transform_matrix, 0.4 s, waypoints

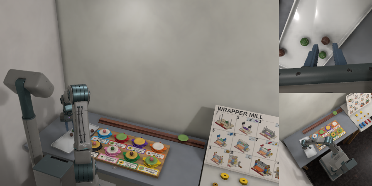R 404 316 66, 0 0 -100, -50 86 0, 31. Base. Camera -743 -559 1071, 84 29 -46, 34 -94 3
matrix: -0.865 -0.502 0.002 0.404 -0.502 0.865 -0.004 0.316 0.001 -0.004 -1.000 0.066; gripper: 0.031
base: 0.000 0.000 0.000

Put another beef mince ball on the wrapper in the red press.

matrix: -0.865 -0.502 0.002 0.404 -0.502 0.865 -0.004 0.316 0.001 -0.004 -1.000 0.023
